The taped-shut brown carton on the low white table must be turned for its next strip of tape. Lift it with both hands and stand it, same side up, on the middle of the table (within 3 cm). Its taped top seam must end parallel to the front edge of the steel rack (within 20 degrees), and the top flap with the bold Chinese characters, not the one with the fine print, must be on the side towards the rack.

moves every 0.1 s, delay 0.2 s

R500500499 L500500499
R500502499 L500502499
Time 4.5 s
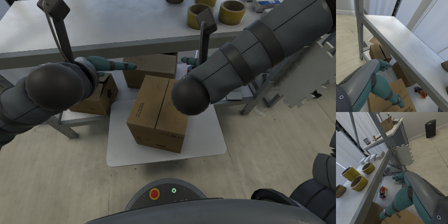C559 R528571335482547586598514513096t515488623i521606624m504606625r487607622l472604602e562510299 L467571330550555567586470460096t515512623i521394624m504394625r487393622l472396602e409568272

R500509499e500510501 L500509499e500510500
R501518499e500519500 L501518499e500518500
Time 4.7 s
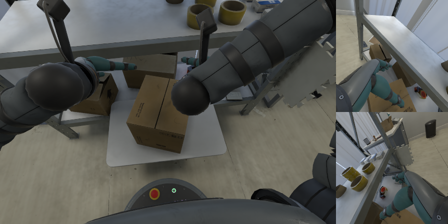C559 R527571335482547586598514513096t515488623i521606624m504606625r487607622l472604602e561510299 L466571330550555566586470460096t515512623i521394624m504394625r487393622l472396602e409569272

R501523500e500523501 L501523500e500523500
R500523500e499523502 L500523500e500523498
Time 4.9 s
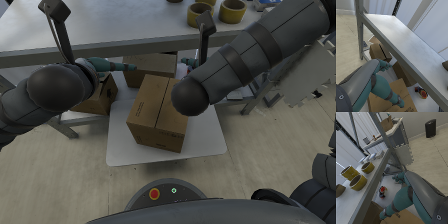C559 R528571335482547586598514513096t515488623i521606624m504606625r487607622l472604602e561511300 L467571330550556566586470460096t515512623i521394624m504394625r487393622l472396602e409569272

R500521499e499521501 L500521499e500521499
R500515499e502517498 L500514499e500517502
